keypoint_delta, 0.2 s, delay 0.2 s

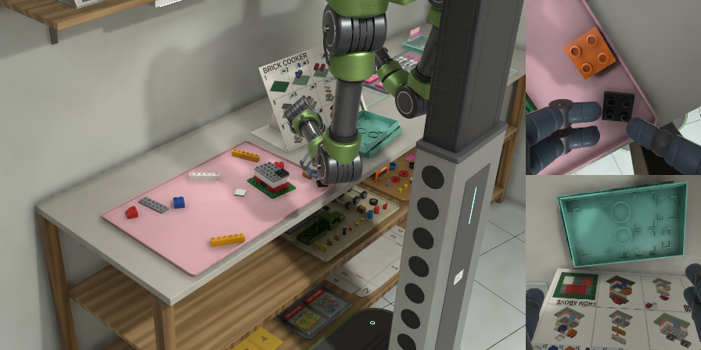R 352 1037 2297, 0 100 0, -61 0 -79, 126, tips 0 -75 146, 12 74 147, -12 74 147. L 196 1218 1953, 1 100 0, 99 -1 16, 20, tips 0 19 129, 12 -18 131, -12 -18 131. Base. Camera 2034, 1 53 85, 100 -1 0

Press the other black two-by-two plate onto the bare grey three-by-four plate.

R500500500500500499500500499i500500500m500500500 L501504500502499500502499500t500499500i500500500m500501500 B500500500
